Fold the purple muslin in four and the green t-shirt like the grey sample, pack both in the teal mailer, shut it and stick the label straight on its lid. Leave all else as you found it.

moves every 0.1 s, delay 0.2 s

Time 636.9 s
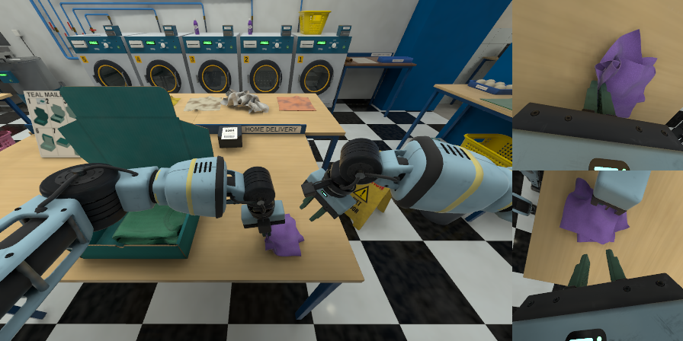C541 R541605321476597510445478581031e621551279 L510624317514599501599486506004e429559300 E500542

L504483500
L502491500
hold
L500500500
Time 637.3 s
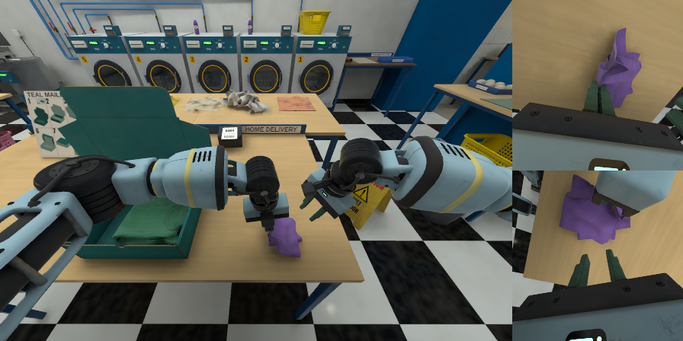C541 R541605321476597510445478581031e621551279 L512617317514599501599486505003e430555301 E500542

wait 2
L500497500
L500494500
L500493500500499501500
L500492501
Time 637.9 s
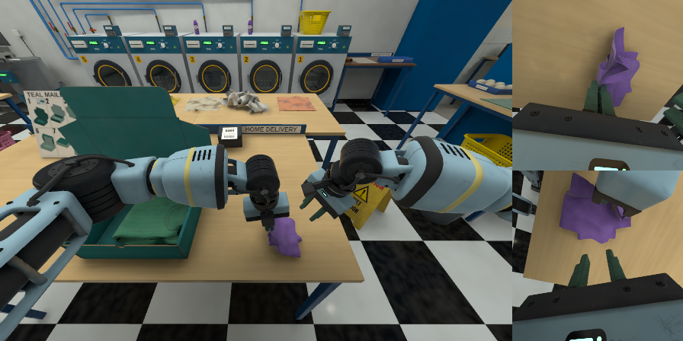C541 R541605321476597510445478581031e621551279 L512616317514599501599486505003e430555301 E500542

L500491501500500501500
L499490500499500502500
L499489500499500502500
L500488501500500502500
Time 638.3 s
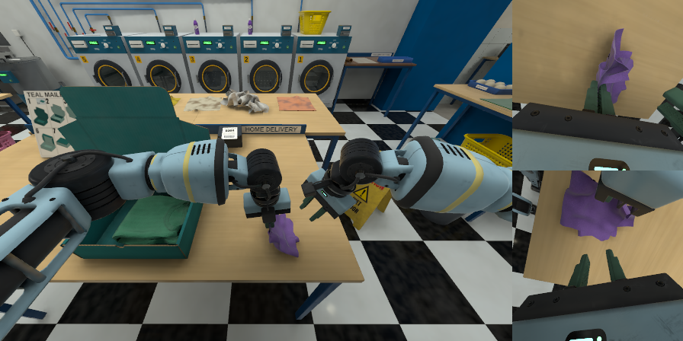C541 R541605321476597510445478581031e621551279 L512612317512599501599488506003e430552301 E500542

L499486501500500502500
L499485501500500502500
L498483501500500502500
L498482502500500503500
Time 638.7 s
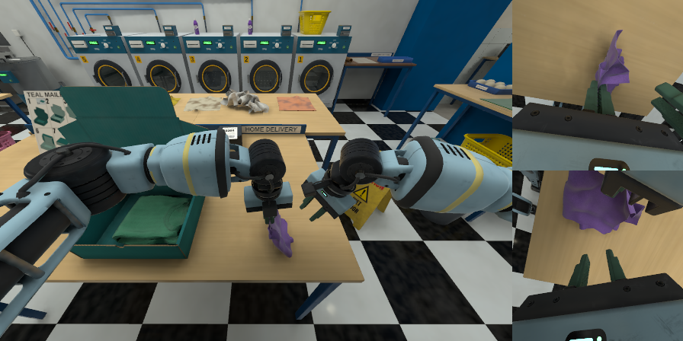C541 R541605321476597510445478581031e621551279 L511606317509600500599491506003e431549301 E500542

L498482502
L496481502499500502500
L491481503499501502500
L486482504500502502500
